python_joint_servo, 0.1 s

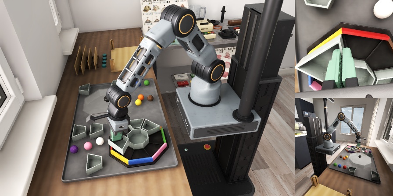R joints -27 30 105 -2 35 9, 496 216 95, 18 6 -98, 33 -94 0, 2. Torso joints 434. Base. Camera 419 869 753, -7 -80 -59, -99 12 -5
arm.servo_j([-0.469, 0.524, 1.828, -0.041, 0.604, 0.163])
arm.gripper.move(0.002)
torso.move(0.434)
base.move(0.000, 0.000, 0.000)

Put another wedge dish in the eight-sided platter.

arm.servo_j([-0.472, 0.523, 1.875, -0.022, 0.565, 0.100])
arm.gripper.move(0.000)
